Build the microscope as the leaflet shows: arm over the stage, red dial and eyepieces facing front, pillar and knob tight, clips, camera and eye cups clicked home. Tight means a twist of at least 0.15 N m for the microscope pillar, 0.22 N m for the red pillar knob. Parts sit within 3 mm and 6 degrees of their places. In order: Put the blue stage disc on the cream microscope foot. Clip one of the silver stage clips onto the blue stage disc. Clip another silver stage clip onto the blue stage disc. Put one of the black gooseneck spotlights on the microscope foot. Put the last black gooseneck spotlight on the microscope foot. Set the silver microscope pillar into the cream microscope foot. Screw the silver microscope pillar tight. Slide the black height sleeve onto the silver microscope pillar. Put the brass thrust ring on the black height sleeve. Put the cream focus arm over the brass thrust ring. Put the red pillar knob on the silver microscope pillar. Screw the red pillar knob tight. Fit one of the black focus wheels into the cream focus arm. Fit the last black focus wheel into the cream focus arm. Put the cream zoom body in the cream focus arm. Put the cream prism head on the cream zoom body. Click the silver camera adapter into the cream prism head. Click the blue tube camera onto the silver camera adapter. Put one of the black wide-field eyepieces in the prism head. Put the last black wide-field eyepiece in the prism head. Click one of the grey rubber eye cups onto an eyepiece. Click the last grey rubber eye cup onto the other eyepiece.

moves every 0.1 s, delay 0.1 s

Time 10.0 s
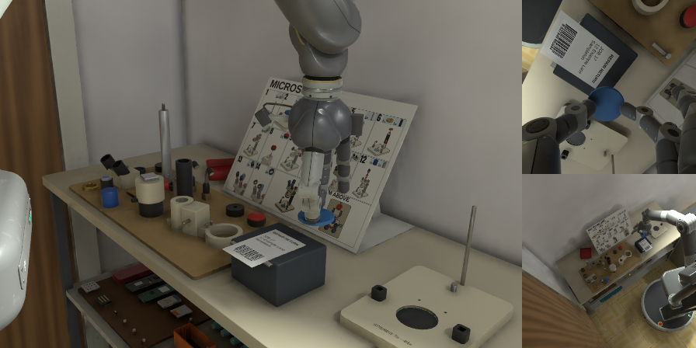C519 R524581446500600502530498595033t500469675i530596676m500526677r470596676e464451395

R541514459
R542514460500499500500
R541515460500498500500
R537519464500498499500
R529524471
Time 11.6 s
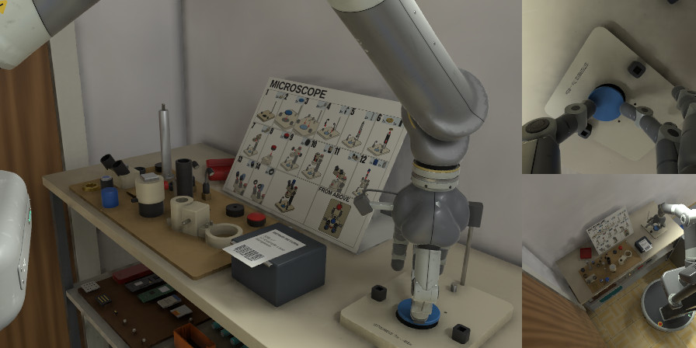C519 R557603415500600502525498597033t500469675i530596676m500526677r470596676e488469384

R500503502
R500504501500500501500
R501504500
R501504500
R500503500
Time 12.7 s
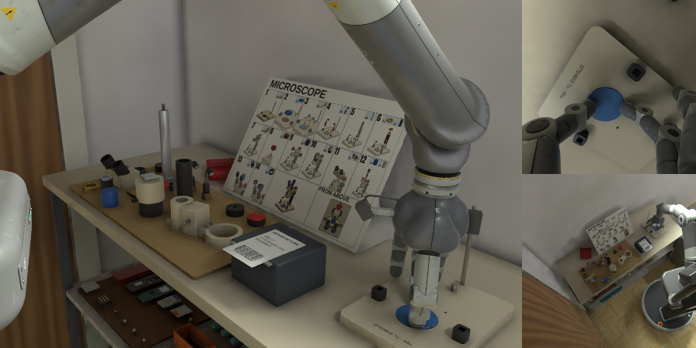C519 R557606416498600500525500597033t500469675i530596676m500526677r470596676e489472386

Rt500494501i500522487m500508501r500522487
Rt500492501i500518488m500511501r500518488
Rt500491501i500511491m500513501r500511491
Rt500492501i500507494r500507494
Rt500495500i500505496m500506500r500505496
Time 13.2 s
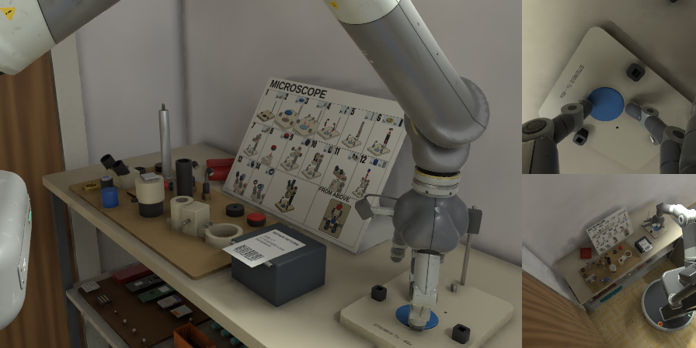C519 R557606416498600500525500597049t500463676i530620662m500536678r470620662e489472386

R500498500t500496500m500503501
R500486500t500499500m500501500
R497473503t500508499i500499500m500490499r500499500
R485467512500499500500t500516496i500495504m500477494r500495504
R472469523500498500500t500504499i500501499m500495499r500501499
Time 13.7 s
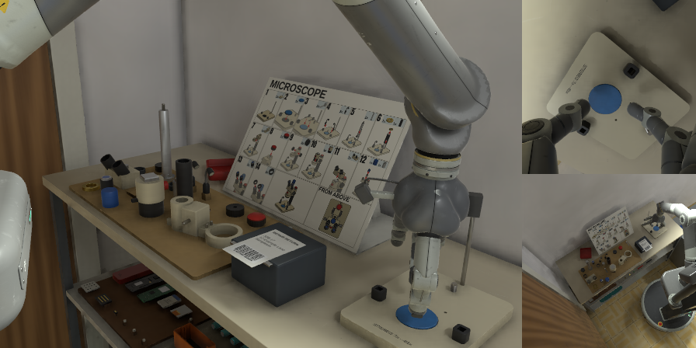C519 R555598417498600500524500597048t500463676i530623659m500534677r470623659e487469385

R463480532500497500500t500496501m500506502
R458490535500497500500m500512503
R456495537500497500500
R455496537500497500500
R455496537500497501500
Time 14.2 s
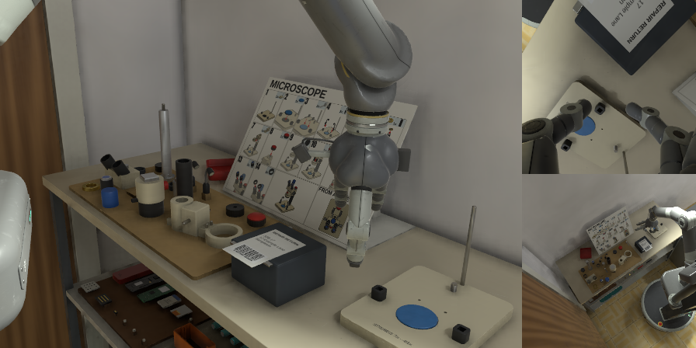C519 R534590435499600501519499598050t500463676i530624657m500535678r470624657e474457391

R456495537500497501500
R456495537500497500500
R455495536501497500500
R455495537501497500500
R456495537500497500500
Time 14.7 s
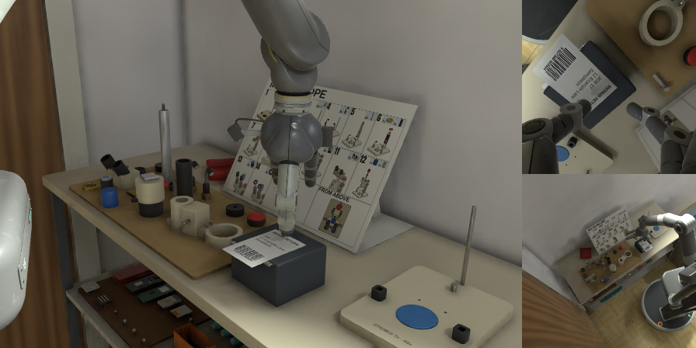C519 R509587456499600501514499599050t500462676i530624657m500536678r470624657e463451399

R455496537500497500500
R455495537501497500500
R456495537501497500500
R456495537501497500500
R455496537500497500500e481502519
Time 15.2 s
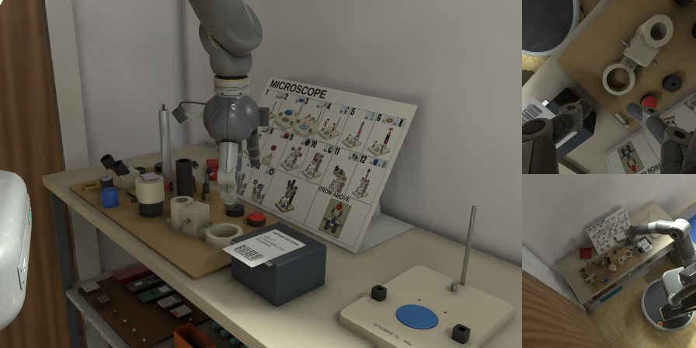C519 R484585477500600502508498600050t500462676i530624657m500536678r470624657e452450408

R455495537500497500500e481503519
R456495537501497500500e483504518
R456495536501497500500
R456495536501497500500
R456496536501497500500
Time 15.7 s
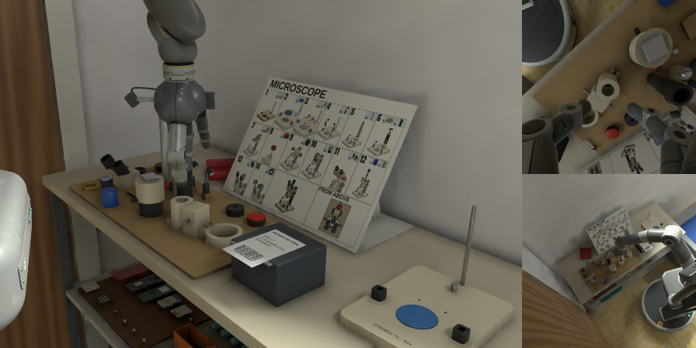C519 R459582497500600502503498600050t500462676i530624657m500536678r470624657e442452419

R461498533501497500500
R467502528
R477508519500498500500
R486512511
R495509505
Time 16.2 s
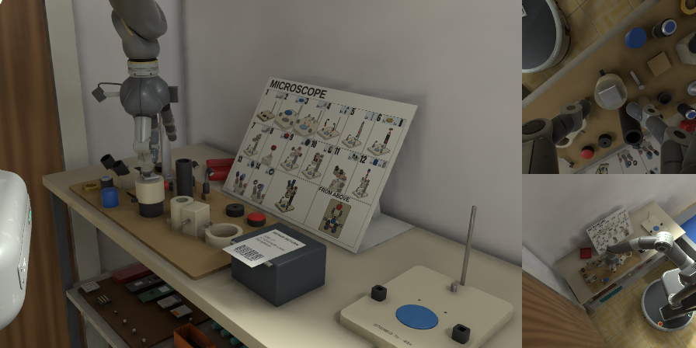C519 R442584512500600502498498600051t500462676i530624657m500536678r470624657e435458429

R499503501
hold
hold
R500504499t500495500m500504500
R500509499t500488500m500512500
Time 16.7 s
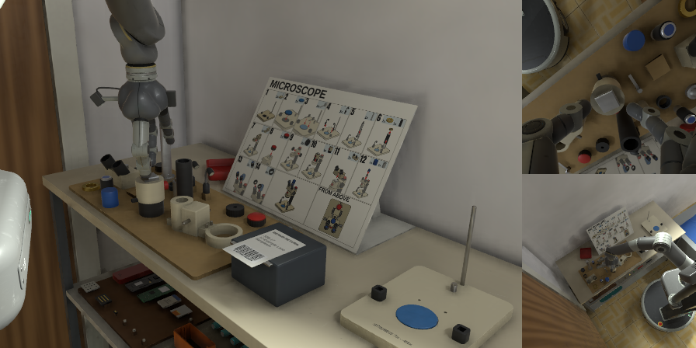C519 R441585513500600503498497600051t500462676i530624657m500536678r470624657e435459431

R500517499500501500500
R500522500
R500520500501501500500
R500515500
R500508499
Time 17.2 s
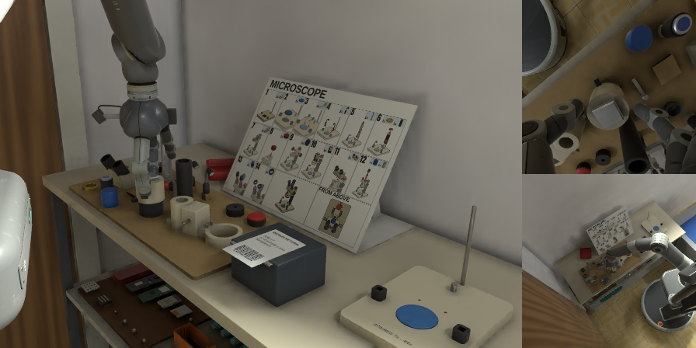C519 R441595513500600503500497600073t500451676i530624657m500547678r470624657e436463434

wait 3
R500500500
Rt500504500m500496500
Rt500505500m500495500
Rt500505500
Rt500505500m500495500
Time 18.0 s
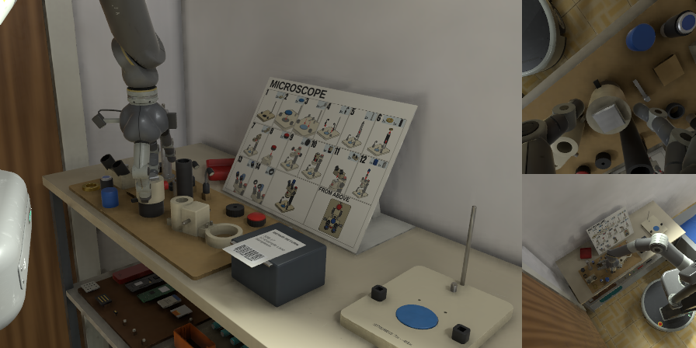C519 R441596513500600503499497600069t500453676i530624657m500545678r470624657e436464435

Rt500505500m500495500
Rt500505500m500495500
Rt500505500m500495500
Rt500501500m500495500
Rm500499500
Rt500512497i500497503m500483496r500497503
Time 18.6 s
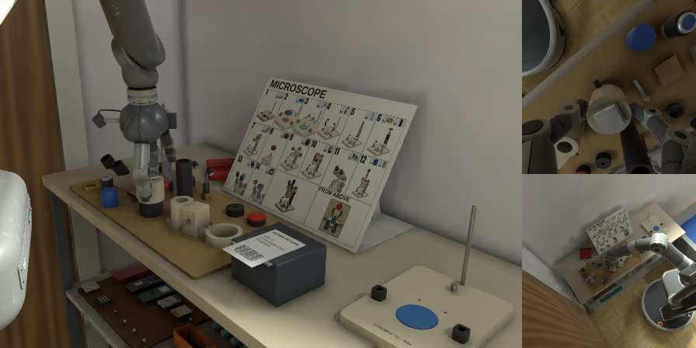C519 R441596513500600503499497600056t500459676i530624657m500538678r470624657e436464435

Rt500525493i500493506m500466488r500493506
Rt500533489m500454480
Ri500492506m500455481r500492506
Rt500533490i500492506m500454481r500492506
Ri500492506r500492506
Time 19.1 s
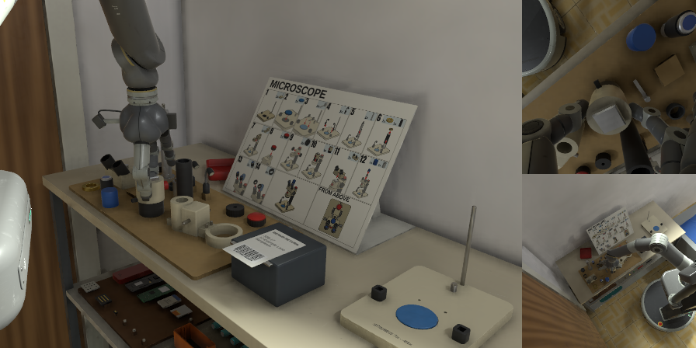C519 R441597513500600503499497600051t500461675i530616664m500536677r470616664e436464435

Rt500532490i500492505r500492505
Ri500492505r500492505
Ri500492505r500492505
Ri500492505r500492505
hold
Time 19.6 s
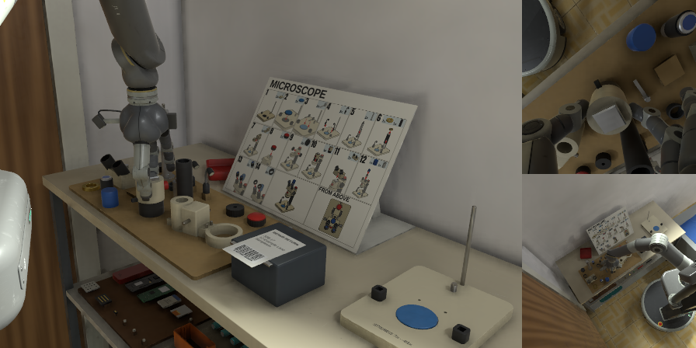C519 R441597513500600503499497600051t500461675i530604672m500536677r470604672e436464435

R500498500
hold
hold
R500488500
R501475499
R503462495500502500500
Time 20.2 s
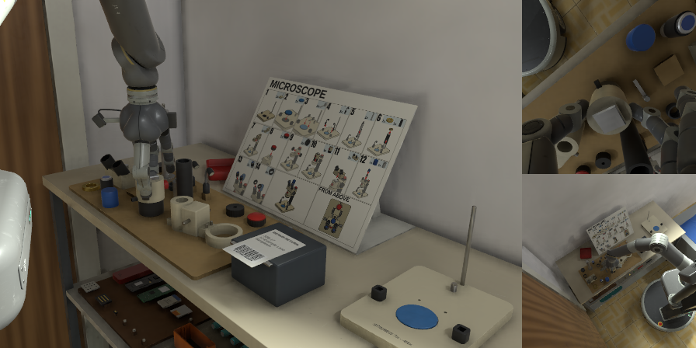C519 R441595513500600503499497600051t500461675i530599675m500536677r470599675e436463434

R507455488499505500500
R515461475499511500500
R524475462500518500500
R530489454500521501500
R530497451499522501500
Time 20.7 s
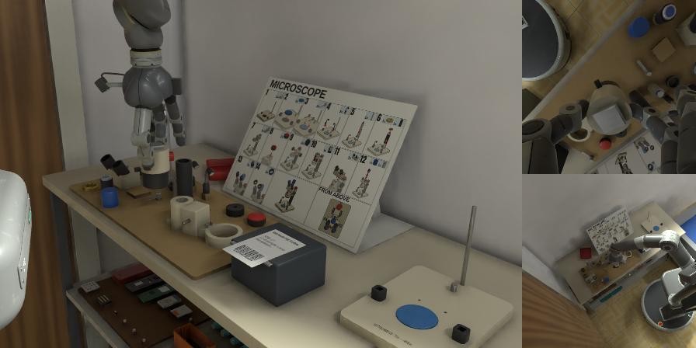C519 R447576502501600503516497599051t500462675i530599675m500536677r470599675e434450420

R530501451499523500500
R530502452499522500500
R530505452499522500500
R529511455500521500500
R521521467500515500500
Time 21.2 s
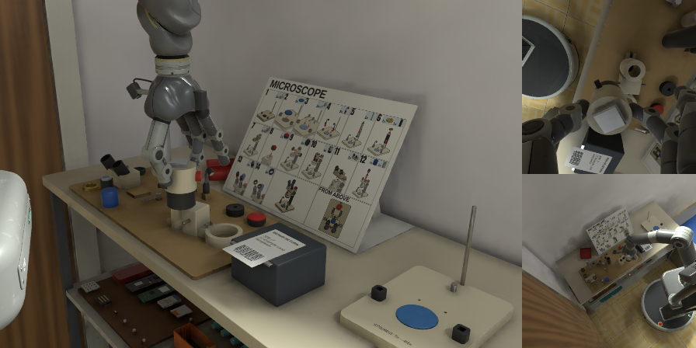C519 R464578475501600503556497583051t500462675i530599675m500536677r470599675e435442406

R513529479499509500500
R506529490499504499500
R502522497
R499511499500500500500
hold
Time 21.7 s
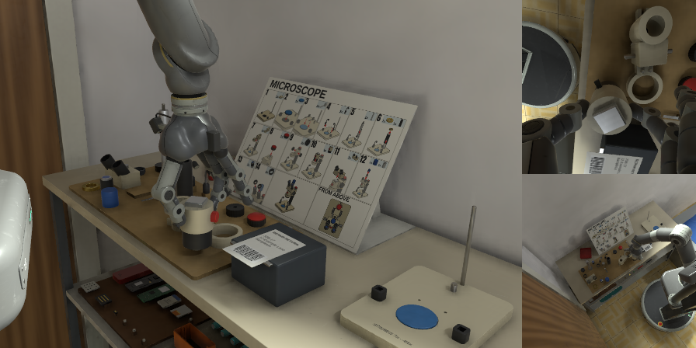C519 R471591465502600502569497572051t500462675i530599675m500536677r470599675e440445409

hold
hold
R499503500500500499500
R499507500
R499508500500500499500
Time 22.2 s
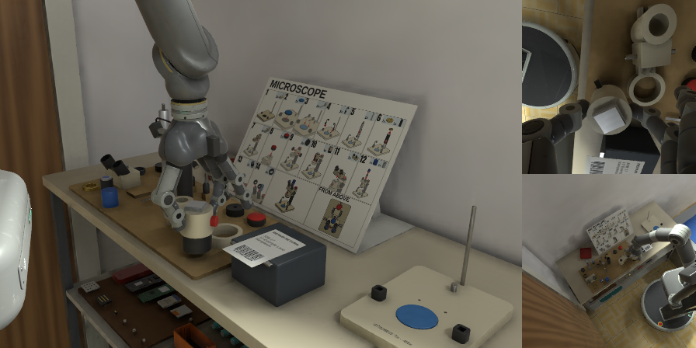C519 R471593465502600502569497572051t500462675i530599675m500536677r470599675e441446410

R500506499
R499503499
hold
R500498500
hold
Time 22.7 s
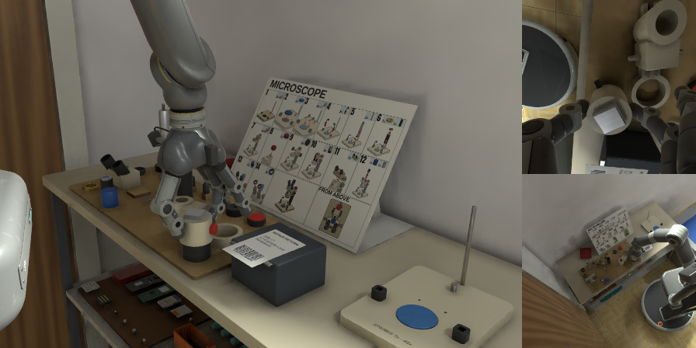C519 R470596465503600502569496572051t500462675i530599675m500536677r470599675e441447412

R500500500t500524493m500463487
R500500500t500508498m500487497
Rt500499500m500501500
Rt500498500m500502500
Rt500497500m500503500
Rt500496500m500503500
Rt500490500i500512492m500509500r500512492
Rt500492500i500519488m500508500r500519488
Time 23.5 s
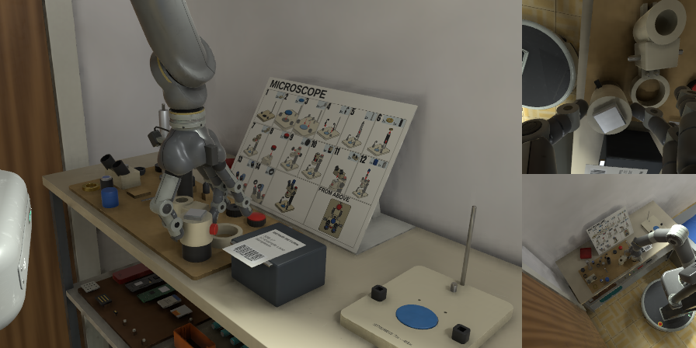C519 R470596465503600502569496572059t500458675i530599675m500540678r470599675e441447412

Ri500519487r500519487
Ri500513490r500513490
R500497500t500499501
R500486500i500505496r500505496
R500474500
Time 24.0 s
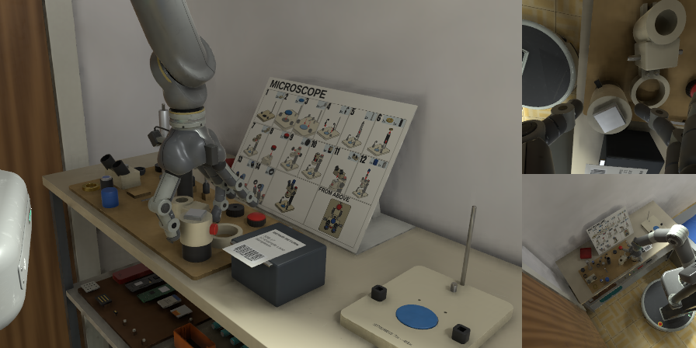C519 R470596465503600502569496572074t500450675i530618663m500547678r470618663e441447412

R500472499i500505496r500505496
R500476499i500505496r500505496
R500487500
R500496500
hold
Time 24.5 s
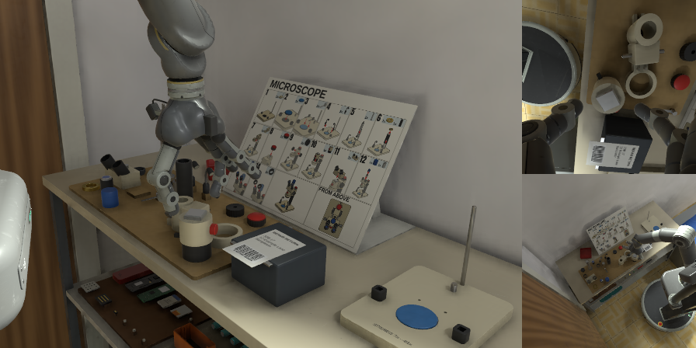C519 R470584465503600503569496572074t500450676i530623658m500548678r470623658e437442404

Ri500502498r500502498
hold
hold
Ri500503497r500503497
R500501500
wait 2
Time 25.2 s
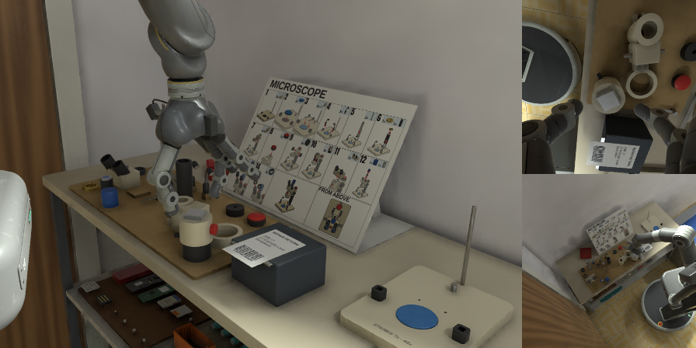C519 R470584465503600502569496572074t500450676i530623659m500548678r470623659e437442404

hold
Rt500498500m500502501
Rt500488503m500513503
Rt500476504m500527503
Rt500466501m500536500
Rt500471498m500530497
Rt500481497m500517497
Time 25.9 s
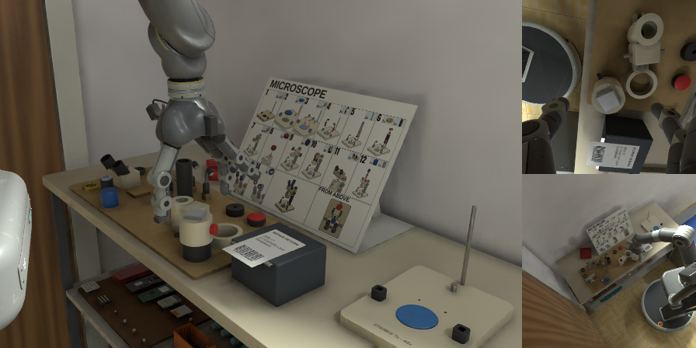C519 R470584465503600502569496572133t500423680i530623659m500579681r470623659e437442405

Rt500489497
Rt500493498
Rt500496499
R501498500500501500500t500507499i500502498m500492500r500502498
R502495501500503500500t500512500m500488500
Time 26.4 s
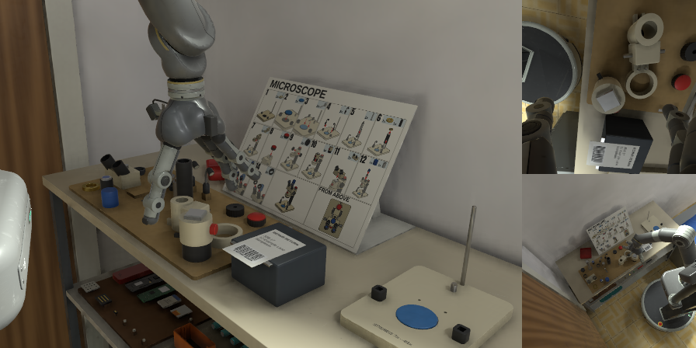C519 R470584465503600502569496572152t500407676i530623659m500590678r470623659e437442405

R504494502500504500500m500489499
R504494502500504500500t500509499m500490499
R505494502500505500500t500508499m500489500
R505496503500507500500t500507499m500488500
R506499503500508500500t500506499m500487500
